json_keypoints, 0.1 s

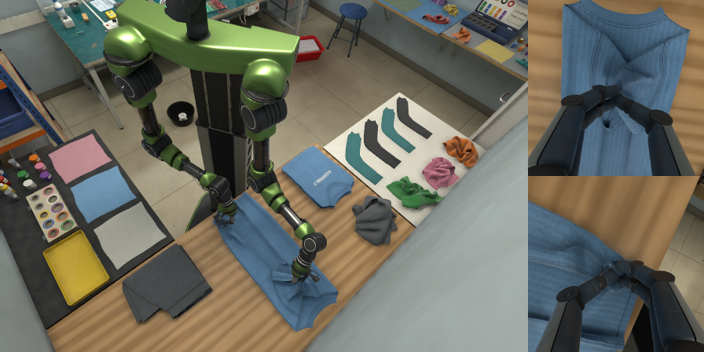R 231 102 831, 28 -18 -94, -9 -98 16, 0, tips 0 -6 141, 12 8 144, -12 8 144. L 391 524 886, 10 18 -98, 85 -52 -1, 0, tips 0 2 140, 12 -3 143, -12 -7 145. Base. Camera 744 373 2160, -53 -10 -84, -28 96 7
{"right": {"points": [197.8, 123.2, 943.7, 232.1, 111.6, 828.9, 230.4, 91.9, 832.1], "thumb": [0.0, -5.5, 141.2], "index": [11.5, 7.8, 144.2], "middle": [-11.5, 8.0, 144.2]}, "left": {"points": [379.1, 502.7, 1003.9, 399.6, 518.8, 886.4, 382.6, 529.3, 886.5], "thumb": [0.0, 1.9, 140.4], "index": [11.5, -2.8, 143.0], "middle": [-11.5, -6.6, 144.7]}, "base": [0.0, 0.0, 0.000]}

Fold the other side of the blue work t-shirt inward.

{"right": {"points": [194.9, 125.2, 937.3, 228.8, 113.4, 822.4, 227.3, 93.7, 825.7], "thumb": [0.0, 9.0, 133.4], "index": [11.5, -5.0, 138.2], "middle": [-11.5, -4.4, 138.8]}, "left": {"points": [369.2, 508.2, 983.9, 389.4, 524.7, 866.3, 372.4, 535.2, 866.6], "thumb": [0.0, -10.3, 133.7], "index": [11.5, 6.0, 138.6], "middle": [-11.5, 7.4, 137.6]}, "base": [0.2, -0.1, 0.000]}
